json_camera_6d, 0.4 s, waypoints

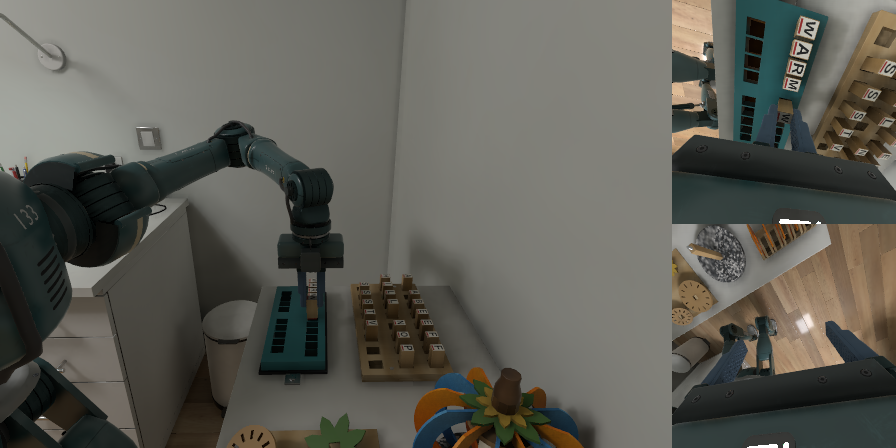R -210 148 4, -1 93 36, -22 35 -91, 110. L -44 137 699, -1 94 35, 100 0 4, 19. Base. Camera 432, 1 -93 -36
{"right": {"position": [-0.210, 0.148, 0.004], "rotation": [0.974, 0.093, -0.204, -0.224, 0.353, -0.908], "gripper": 0.110}, "left": {"position": [-0.044, 0.137, 0.699], "rotation": [-0.038, -0.349, 0.937, 0.999, -0.004, 0.039], "gripper": 0.019}, "base": [0.000, 0.000, 0.000]}

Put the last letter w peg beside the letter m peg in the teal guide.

{"right": {"position": [-0.210, 0.148, 0.005], "rotation": [0.974, 0.093, -0.204, -0.224, 0.353, -0.908], "gripper": 0.110}, "left": {"position": [-0.044, 0.146, 0.703], "rotation": [-0.034, -0.348, 0.937, 0.999, -0.004, 0.035], "gripper": 0.010}, "base": [0.000, 0.000, 0.000]}
